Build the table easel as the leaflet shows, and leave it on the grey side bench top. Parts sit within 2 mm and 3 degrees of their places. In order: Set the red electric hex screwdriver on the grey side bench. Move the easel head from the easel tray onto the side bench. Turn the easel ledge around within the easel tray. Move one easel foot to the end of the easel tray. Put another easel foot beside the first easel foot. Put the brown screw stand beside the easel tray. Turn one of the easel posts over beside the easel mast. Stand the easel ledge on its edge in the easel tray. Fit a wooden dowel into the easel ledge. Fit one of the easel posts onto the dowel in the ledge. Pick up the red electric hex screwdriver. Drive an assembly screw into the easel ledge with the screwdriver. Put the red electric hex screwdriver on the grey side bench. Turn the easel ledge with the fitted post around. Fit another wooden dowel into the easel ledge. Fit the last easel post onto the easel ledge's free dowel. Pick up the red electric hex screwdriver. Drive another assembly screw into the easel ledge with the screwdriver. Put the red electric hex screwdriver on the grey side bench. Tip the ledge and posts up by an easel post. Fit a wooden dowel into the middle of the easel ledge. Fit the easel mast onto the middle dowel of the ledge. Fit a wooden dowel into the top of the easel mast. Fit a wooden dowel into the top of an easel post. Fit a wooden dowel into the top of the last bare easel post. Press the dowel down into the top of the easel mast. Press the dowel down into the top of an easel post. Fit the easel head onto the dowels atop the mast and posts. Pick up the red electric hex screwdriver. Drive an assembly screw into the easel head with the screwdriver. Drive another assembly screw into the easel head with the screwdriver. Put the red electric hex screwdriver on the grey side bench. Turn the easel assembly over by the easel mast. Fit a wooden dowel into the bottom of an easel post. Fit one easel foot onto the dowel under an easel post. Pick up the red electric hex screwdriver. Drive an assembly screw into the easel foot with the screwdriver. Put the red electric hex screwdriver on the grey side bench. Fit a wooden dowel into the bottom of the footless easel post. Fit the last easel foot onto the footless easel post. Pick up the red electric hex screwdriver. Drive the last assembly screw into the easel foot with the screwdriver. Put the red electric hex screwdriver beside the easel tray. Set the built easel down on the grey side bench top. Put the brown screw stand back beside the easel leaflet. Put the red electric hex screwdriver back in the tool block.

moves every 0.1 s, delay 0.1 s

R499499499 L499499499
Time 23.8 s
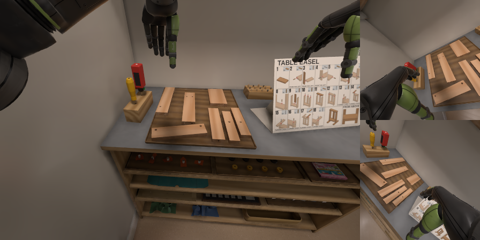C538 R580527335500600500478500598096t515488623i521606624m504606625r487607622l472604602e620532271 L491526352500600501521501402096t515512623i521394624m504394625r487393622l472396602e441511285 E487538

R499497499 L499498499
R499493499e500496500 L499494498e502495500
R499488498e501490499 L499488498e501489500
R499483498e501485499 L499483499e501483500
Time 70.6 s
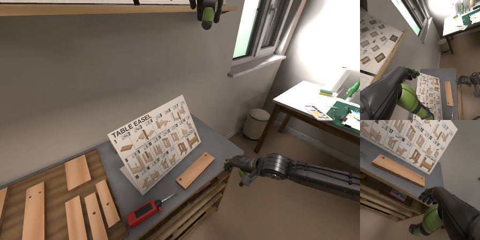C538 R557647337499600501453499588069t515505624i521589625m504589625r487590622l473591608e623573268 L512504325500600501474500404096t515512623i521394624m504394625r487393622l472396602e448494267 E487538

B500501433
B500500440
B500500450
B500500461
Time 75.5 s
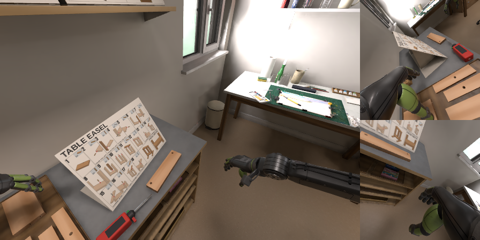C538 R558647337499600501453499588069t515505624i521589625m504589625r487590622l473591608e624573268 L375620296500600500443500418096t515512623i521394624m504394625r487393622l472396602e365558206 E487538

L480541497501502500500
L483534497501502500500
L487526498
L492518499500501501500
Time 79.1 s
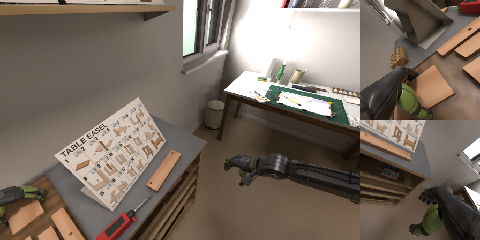C538 R557647337499600501453499588069t515505624i521589625m504589625r487590622l473591608e624573268 L349654308501600502440502420092t515507624i521403625m504398624r488400622l472399604e367572236 E487538

Li500501500r500505500
Lm500507501r500505500
Lt500498501r500505500l500497498
Lr500501500
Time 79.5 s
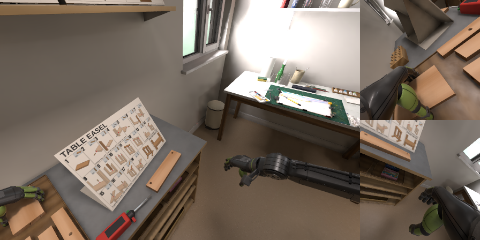C538 R557647337499600501453499588069t515505624i521589625m504589625r487590622l473591608e624573268 L349654308501600502440503420093t515510624i521404625m504400625r488405621l472398604e367572236 E487538

Lt500499500m500506500
Lt500498501i500502501m500501501
Lt500485503i500508501m500505501r500502500
Lt501471504i500515501m500508501r500504500l500501501
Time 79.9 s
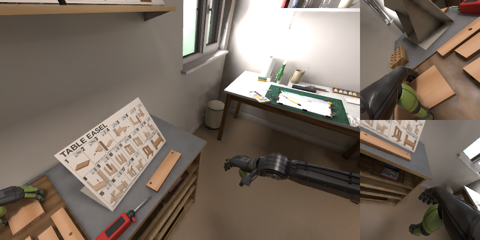C538 R557647337499600501453499588069t515505624i521589625m504589625r487590622l473591608e624573268 L349654308502600502440503420092t515510624i521405626m504401625r488405621l472396602e367572236 E487538

Lt501461503i499520500m500512500r500506501
Li499521500m500510500
Li499523500m500510500r500508501
Lr501507501
hold
R499498499 L500501498
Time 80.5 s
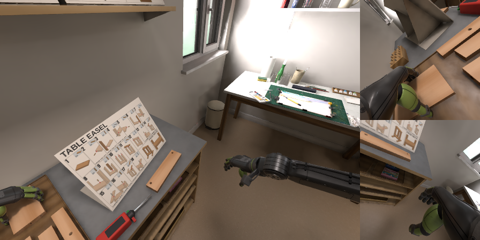C538 R557647337499600501453499588069t515505624i521589625m504589625r487590622l473591608e624573268 L349654308501600502439502420086t515505625i521405625m504404625r488404622l472397603e367572236 E487538

R498490499500497500500 L500492499
R495480499500493500500 L500481499
R493471498500490500500 L501469500
R492464497500488500500 L503463499500499500500
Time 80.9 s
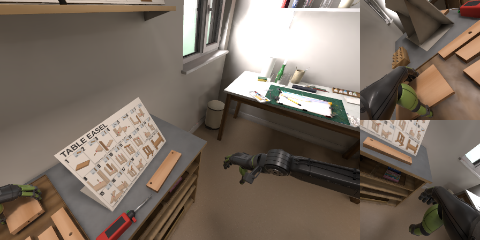C538 R556639337499600501445499584069t515505624i521589625m504589625r487590622l473591608e625569268 L349648308501600501439502420086t516505625i521405625m504404625r488404622l472397603e366568233 E487538

R490457496500486500500 L505460499500498500500t499467501
R488453496500484500500 L508457500500496500500
R488451497500483500500 L511451500500495500500
R488452498499483500500 L513447500500494500500
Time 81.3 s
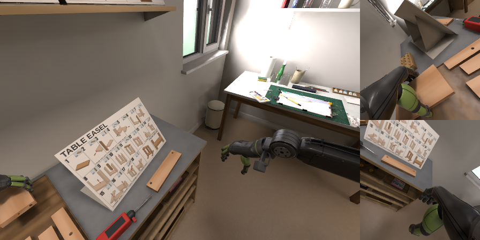C538 R551620335500600501427499568069t515505624i521589625m504589625r487590622l473591608e626565269 L352629308501600501444501417085t516505625i521405625m504404625r488404622l472397603e365561224 E487538

R488452497499483500500 L514444500500493500500
R489455497499484501500 L514444500500493500500
R490461497499487501500 L514444499500494500500
R492469498500490500500 L515445499500494500500t498467502i500523500
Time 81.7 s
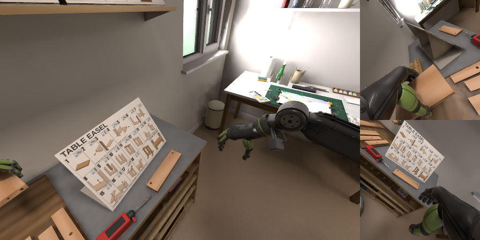C538 R545600334499600500413499549069t515505624i521589625m504589625r487590622l473591608e623568275 L358606308501600501452501412085t516505625i521405625m504404625r488405622l472397603e364557216 E487538

R495477498500492500500 L520447501500493500500
R497482499500494500500 L527449502500492500500
R498489499500496500500 L536457504500491500500
R499494499 L543466506500491499500
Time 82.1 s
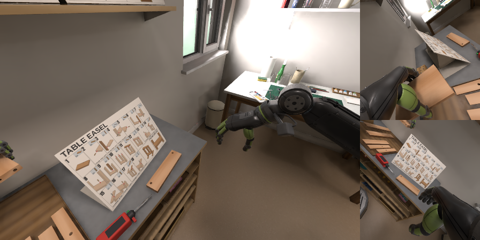C538 R543593334500600501408500540069t515505624i521589625m504589625r487590622l473591608e620570280 L369585309500600501463501407086t514506625i521405625m504404625r488404622l472397603e365555215 E487538

R500497499 L550478508500491499500
L554489509501491500500
R501499499 L556497509501492500500e500495513
L556501509500493499500e500493519
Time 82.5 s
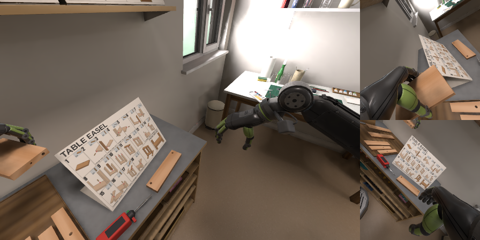C538 R543592334500600501408500540069t515505624i521589625m504589625r487590622l473591608e620570280 L392580313500600502476502403086t514506625i521405625m504404625r488404622l472397603e364553219 E487538

L556503509500493499500e501492526
L555504509500492500500e503492533
L555505509500492500500t501467502r500506500e505491538
L555504509500492499500e509491544
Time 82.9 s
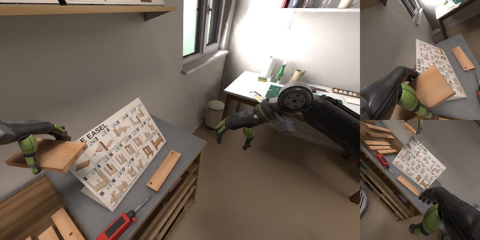C538 R543592334500600501408500540069t515505624i521589625m504589625r487590622l473591608e620570280 L416582317500600501487501401086t514506625i521405625m504404625r488404622l472397603e366549233 E487538

L555503508500492499500e513490548
L554504508500493500500e518489551
L549504507500494500500e521489548
L542503506500494500500e521489541
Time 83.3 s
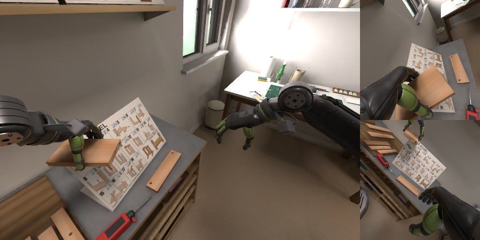C538 R543592334500600500408500540069t515505624i521589625m504589625r487590622l473591608e619570280 L438584320500600501497501400086t515505625i521405625m504404625r487405622l472397603e373545254 E487538

L531501504501495500500e519494532
L521500502501497500500e515496522
L513500501500498499500
L507500500
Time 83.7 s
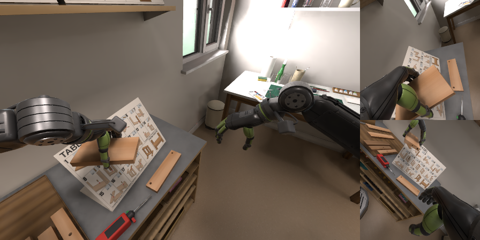C538 R543592334500600501408499540069t515505624i521589625m504589625r487590622l473591608e619570280 L449585322500600502503502400086t515505625i521405625m504404625r487405622l472397603e379542265 E487538

hold
hold
hold
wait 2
L498498498
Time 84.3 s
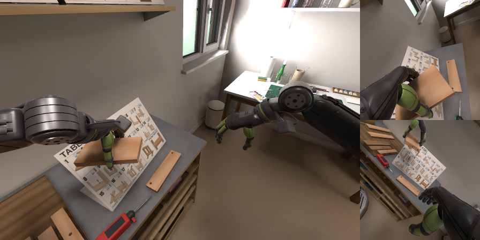C538 R543592334500600501408499540069t515505624i521589625m504589625r487590622l473591608e619570280 L450586322500600501503501400086t515505625i521405625m504404625r487405622l472397603e380542265 E487538

hold
hold
hold
B500500503
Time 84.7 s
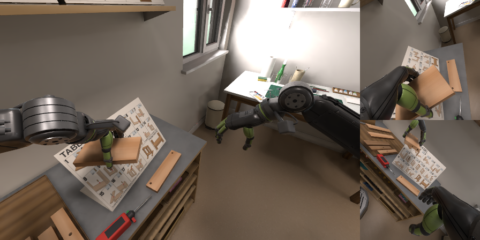C538 R543592334500600501408499540069t515505624i521589625m504589625r487590622l473591608e619570280 L449585322500600501503501400086t515505625i521405625m504404625r487405622l472397603e380542265 E487538

B500500510
B500500520
B500500531
B500500542
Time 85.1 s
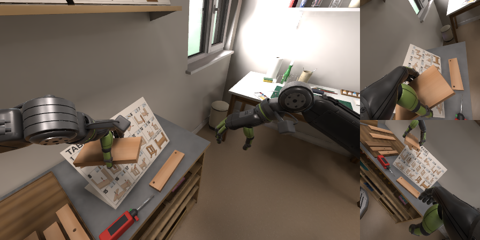C538 R543592334500600501408499540069t515505624i521589625m504589625r487590622l473591608e619570280 L449585322500600501503501400086t515505625i521405625m504404625r487405622l472397603e380542265 E487538

B500501551
B500501558
B500500565
B500500571
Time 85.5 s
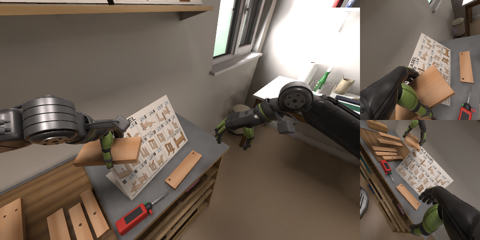C538 R543592334500600500408500540069t515505624i521589625m504589625r487590622l473591608e620570280 L449585322500600501503501400086t515505625i521405625m504404625r487405622l472397603e380542265 E487538

B500501575
Lt500468502i500524500 B500501577
B500501579
B500500579
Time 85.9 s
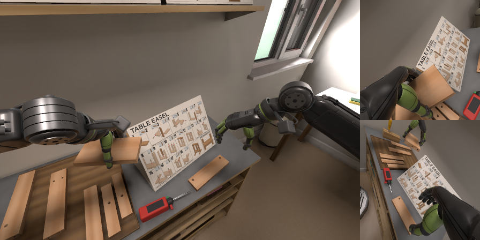C538 R543592334500600500408500540069t515505624i521589625m504589625r487590622l473591608e619570280 L449585322500600501503501400086t515506625i521405625m504404625r487405622l472397603e380542265 E487538

B500500576
B500501572
B500501567
B500500562
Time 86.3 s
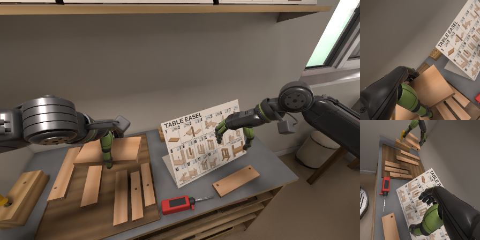C538 R543592334500600500408500540069t515505624i521589625m504589625r487590622l473591608e619570280 L449585322500600501503501400086t515506625i521405625m504404625r488405622l472397603e380542265 E487538

B500500554
L500499499500500501500 B500501545
B500501534
B500500525
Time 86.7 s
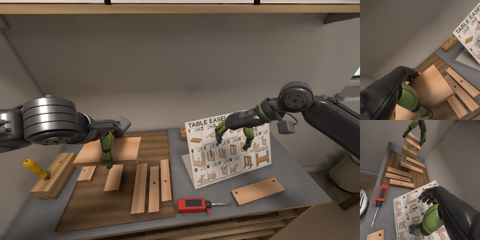C538 R543592334500600500408500540069t515505624i521589625m504589625r487590622l473591608e619570280 L449586322499600501503501400086t515506625i521405625m504404625r488405622l472397603e380542265 E487538

B500500514
hold
hold
L506506502500499500500t500469502i499524500 B500500500
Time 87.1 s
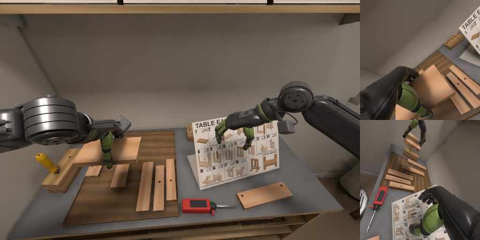C538 R543592334500600501408500540069t515505624i521589625m504589625r487590622l473591608e619570280 L449586322499600501503501400086t515506625i521405625m504404625r488405622l472397603e380542265 E487538

L510515505
L502526503501499500500
L490535498501498500500
L478541492
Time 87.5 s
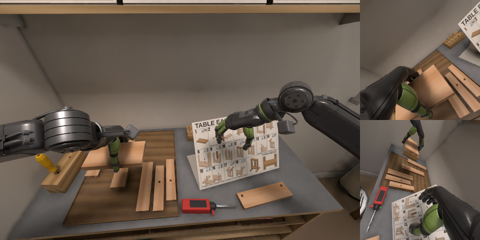C538 R543592334500600500408499540069t515505624i521589625m504589625r487590622l473591608e619570280 L450597324499600502506502400086t515506625i521405625m504405625r487405622l472397603e380548267 E487538

L471542489e482523476
L469542488e481521472
L469542488500499500500e484520471
L469543488e485519470
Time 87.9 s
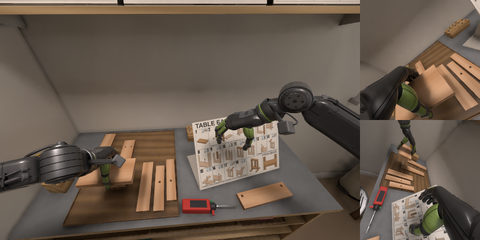C538 R543592334500600501408500540069t515505624i521589625m504589625r487590622l473591608e620570280 L437616320500600502506502400086t515506625i521405625m504405625r487405622l472397603e373558256 E487538

L470543488e488518471
L470543488e491517473
L470540489501499500500e493512476
L473536489
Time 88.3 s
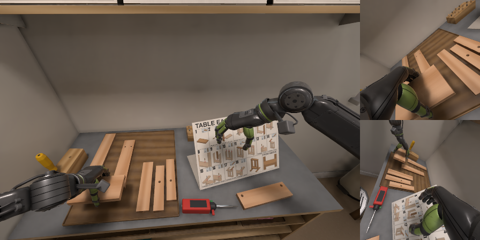C538 R543592334500600501408500540069t515505624i521589625m504589625r487590622l473591608e620570280 L424635315500600502507502400086t515506625i521405625m504405625r487405622l472397603e368565244 E487538

L478530491
L484522493
L489515495
L492509497500499501500
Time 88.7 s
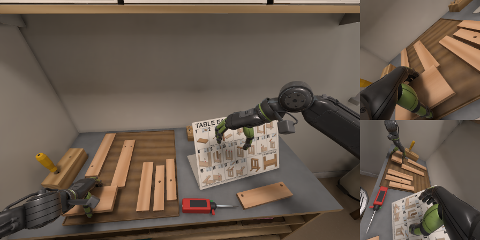C538 R543592334500600501408500540069t515505624i521589625m504589625r487590622l473591608e620570280 L417646313500600502508502400086t515506625i521405625m504405625r487405622l472397603e367568238 E487538

L496505497
L498501498
hold
hold
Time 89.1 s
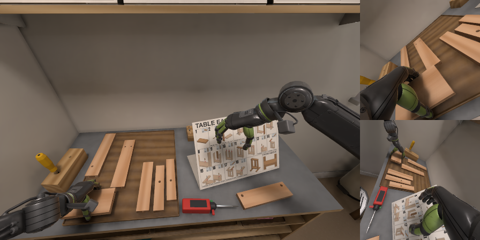C538 R543592334500600501408500540069t515505624i521589625m504589625r487590622l473591608e620570280 L415648312499600502508502400086t515506625i521405625m504405625r487405622l472397603e367569238 E487538

hold
hold
hold
Lt500470502r500507500
L502498500
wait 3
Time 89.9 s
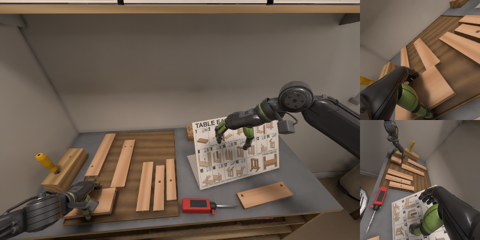C538 R543592334500600501408500540069t515505624i521589625m504589625r487590622l473591608e620570280 L416648312499600502508502400086t515506625i521406625m504405625r487406622l472397603e367569238 E487538

L506500503500501501500
L511502506500502502500
L510508505500502501500
L505512502
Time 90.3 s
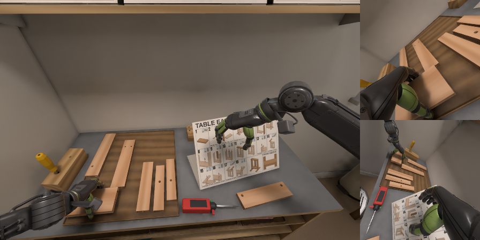C538 R543592334500600501408500540069t515505624i521589625m504589625r487590622l473591608e620570280 L419649314498600502506502400086t515506625i521406625m504405625r487406622l472397603e369571243 E487538

L501511500
L500508499
L500506498
L500503499
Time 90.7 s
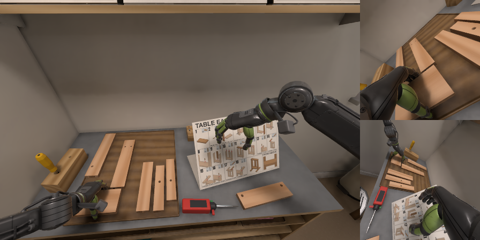C538 R543592334500600501408500540069t515505624i521589625m504589625r487590622l473591608e620570280 L419654314498600502506502400086t515506625i521406625m504405625r487406622l472397603e370573243 E487538

hold
hold
hold
L500499499
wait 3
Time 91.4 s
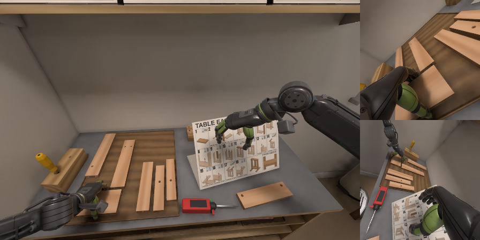C538 R543592334500600501408500540069t515505624i521589625m504589625r487590622l473591608e619570280 L419654315498600502506502400088t515509624i521406625m504405625r487406622l472397603e369573244 E487538

Lt500482503i500514501m500504500r500504500
Lt500497501i500502500m500501500r500501500
Lt500502500i500498500m500498500r500498500
Lt500502499i500496500m500496500r500496500
Lt500502499i500491499m500489500r500489500
Li500491499m500490500r500491500l500499500
Lm500494500r500494500
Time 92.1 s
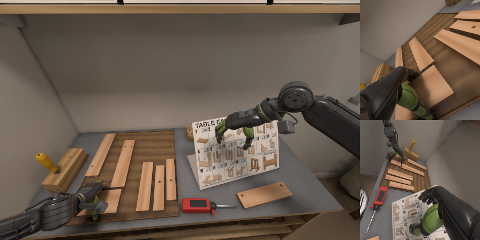C538 R543592334500600501408500540069t515505624i521589625m504589625r487590622l473591608e619570280 L419654315498600502506502400096t515511623i521396625m504395625r487396622l472397603e369573244 E487538

Li500499500m500499500
hold
Lt500500501
hold
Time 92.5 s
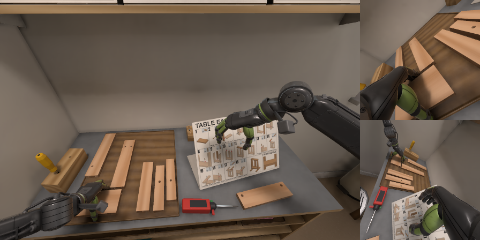C538 R543592334500600501408500540069t515505624i521589625m504589625r487590622l473591608e619570280 L419654315498600502506502400096t515512623i521395624m504394625r487394622l472398603e369573244 E487538

hold
hold
hold
Lt501500500
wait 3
R491504498500499500500t500504500i500494500m500495500r500495500l500494501 L500490499
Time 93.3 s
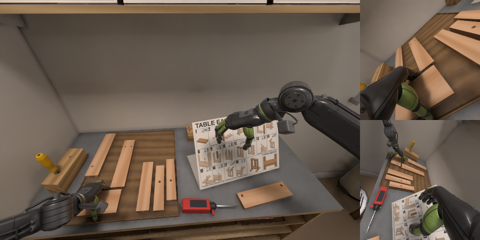C538 R543592334500600501408500540069t515505624i521589625m504589625r487590622l473591608e619570280 L419654315498600502506502400096t515511623i521395624m504394625r487394622l472398603e369573244 E487538

R482510498500497500500 L501479500t500492501i500505501m500506500r501506500l500505503
R473516498500495500500t500504500r500495500 L505471503500502500500t500486501i500512501m500512500r501512500l500510505
R466521498500494500500t500505500i500497500r500498500 L510467506500504500500i500513500m500512500r500511500l500510505
R460524498500493500500t501520498i500489499m500495499 L517462512500507500500t500492500i500510499m500512500r500511500l500509503
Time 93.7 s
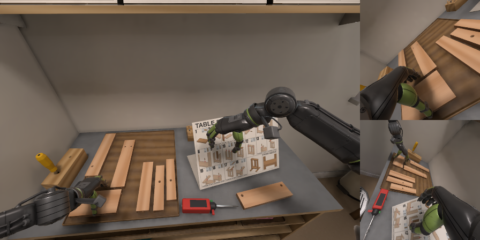C538 R532599334500600500406500534058t515510625i521582625m504584625r487584622l473585609e613577287 L421643316498600502503502400079t515500624i521407626m504405625r488405622l472407608e369569243 E487538

R457526498500493501500t500507500i500497500m500498500 L523459516500509500500t500493500i500504500m500511500r500510500l501504501e505482520
R456527497501493501500t500495500i500504500m500501500 L526458517500511500500t500500498i500505500m500505500r500504500l500503500
R457527497501493501500i500507501 L525458517500511500500t500498498m500503500r500504500l500501500
R456526497501492501500 L517462514500513500500t500501500i500504500m500503500
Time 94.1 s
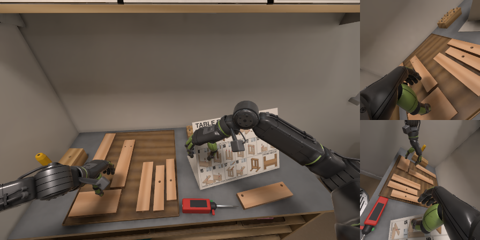C538 R513611333499600500403499523055t515513624i521582625m504583625r487584622l473585609e600587296 L432625323498600502488502401065t515495625i521414625m504414625r488413622l472413609e371561251 E487538

R456527497500492500500 L507468510500515500500t500487500i500509500m500505500
R455527497500493500500 L494476505500517500500t500495500i500503500m500501500
R456527497501493501500 L484484501500518500500t501482498i500507499m500503499
R456527497501492501500 L477492497500518500500t500504500i500495500m500498500
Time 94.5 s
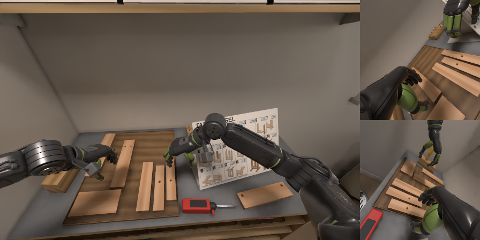C538 R493623332499600500401499512057t515511624i521583626m504583625r487584622l473585609e584596303 L431615326498600502463502407050t516484624i521421625m504418625r488415622l472413609e370555249 E487538

R457526497501492501500 L474497495500517500500
R457526497501493501500 L476500495501515500500
R459526498500493501500 L481500495501512500500e497498488
R465522498500494500500 L488500496500508500500
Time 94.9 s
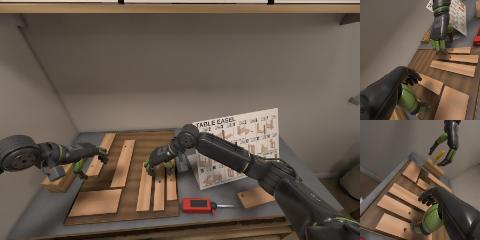C538 R474635332498600499400498500057t515511624i521583626m504583625r487584622l473585609e568602306 L421615325499600504444503417059t515490625i521416625m504416625r488415622l472413609e368554241 E487538

R472517498501495500500 L493500498500504500500
R479513499501496501500 L498500498
R485510499
R491505499500499501500
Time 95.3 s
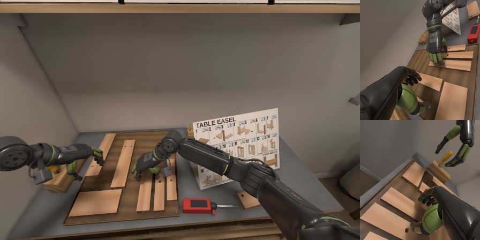C538 R464642331498600500400498494058t515511624i521583626m504583625r487584622l473585609e558604306 L419615324500600504441503420060t515490625i521416625m504416625r488415622l472413609e367555240 E487538

R495502499
R499500499
L501499499
hold
hold
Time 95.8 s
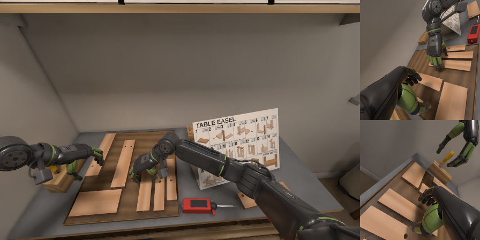C538 R462643331498600500400498494058t515511624i521583626m504583625r487584622l473585609e556604306 L419615324500600504441503420060t515490625i521416625m504416625r488415622l472413609e367555240 E487538

hold
hold
hold
R503499500
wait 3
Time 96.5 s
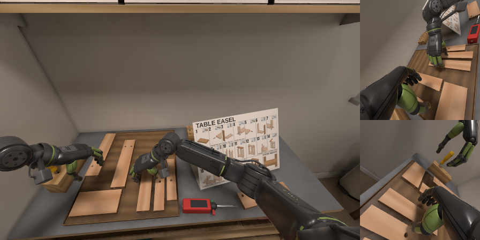C538 R462643332498600500400498494058t515511624i521583626m504583625r487584622l473585609e557604306 L419615324500600503441503420060t515490625i521416625m504416625r488415622l472413609e367555240 E487538

R499507497t500501500i500499500m500499500r500499500
R497514496500499500500
R497518496
R499517497
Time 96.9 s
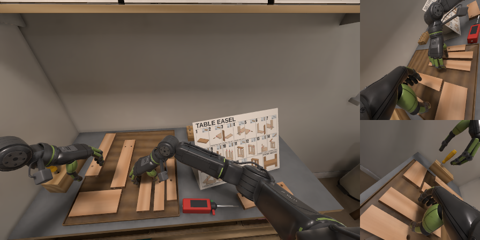C538 R461648331498600499400498493056t515511624i521582626m504583625r487583622l473585609e555606305 L419615324500600503441503420060t515490625i521416625m504416625r488415622l472413609e367555240 E487538

R500516498501500500500
R501512499t500499500
R502508500
R502504499
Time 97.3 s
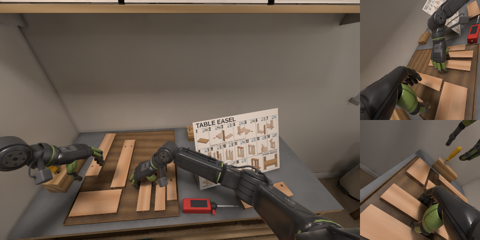C538 R461653331498600500400498493056t515512624i521582626m504582625r487583622l473585609e554608303 L419615324500600504441503420060t515490625i521416625m504416625r488415622l472413609e367555240 E487538

R502504499
hold
Rt500505500i500495499m500495500r500495500l500496500
hold
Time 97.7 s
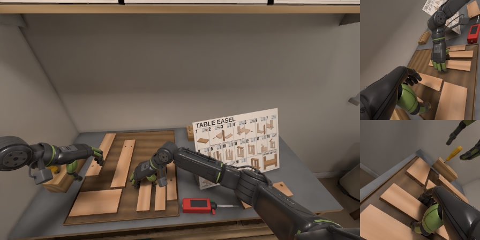C538 R461654331498600500400498493054t516512624i521581625m504581625r487582622l473584609e554608304 L419615324500600504441503420060t515490625i521416625m504416625r488415622l472413609e367555240 E487538

Ri500495500m500495500r500495500l500496500
Rt499505500i500496500m500496500r500495500l500496500
Ri500496500m500496500r500495500l500496500
Rt499505500i500496500m500496500r500494500l500496500
